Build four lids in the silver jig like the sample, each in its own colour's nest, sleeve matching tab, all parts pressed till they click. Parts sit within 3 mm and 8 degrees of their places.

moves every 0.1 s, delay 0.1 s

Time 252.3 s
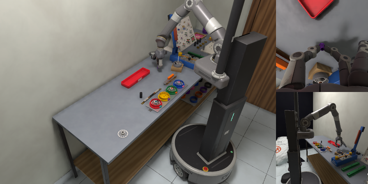C539 R543769683498600510481490598010t500484675i530614666m500516677r470614666e595619651

R502487444500497499500i500492505r500492505e494476472
R503495440500497499500i500492505r500492505e489481470
R503499439499497500500e484484467
R503500439499498500500i500493504r500494504e482486465
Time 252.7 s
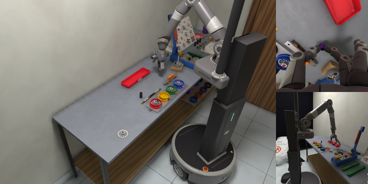C539 R544766657497599510477490597009t500484675i530605671m500516677r470605671e590609636

R502500439500498499500e482488463
R502501439500497499500e482490460
R503500439499497500500i500497501r500499500
R503500438499497500500r500501499
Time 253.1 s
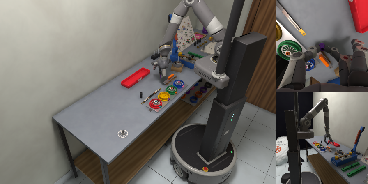C539 R546766629497600509473490596009t500484675i530600674m500516677r470601674e582604618

R503500439500497500500i500498501r500501499
R503501439500497499500i500496501r500498501
R502501440499497499500
R502502444499497500500
